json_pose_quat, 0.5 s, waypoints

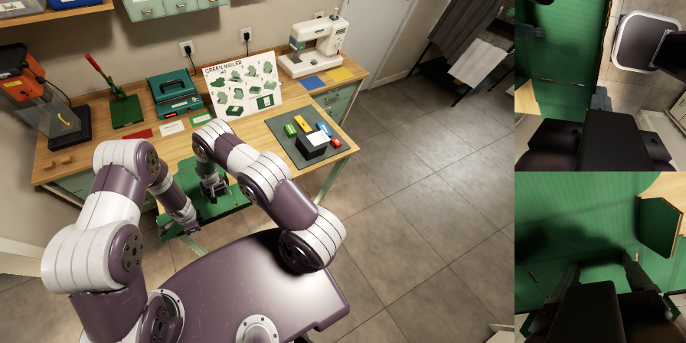R 454 -36 15, 0 0 -100, -1 -100 0, 80. L 332 86 55, -1 1 -100, -100 0 1, 0. Base. Camera 3 -31 865, 48 -23 -84, -43 -90 0
{"right": {"position": [0.454, -0.036, 0.015], "rotation": [0.000, -1.000, 0.004, 0.002], "gripper": 0.080}, "left": {"position": [0.332, 0.086, 0.055], "rotation": [0.000, 0.706, -0.709, -0.006], "gripper": 0.000}, "base": [0.000, 0.000, 0.000]}

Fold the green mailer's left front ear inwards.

{"right": {"position": [0.452, -0.036, 0.008], "rotation": [0.000, -1.000, 0.003, 0.006]}, "left": {"position": [0.312, 0.144, 0.053], "rotation": [0.000, 0.706, -0.709, -0.005], "gripper": 0.040}}
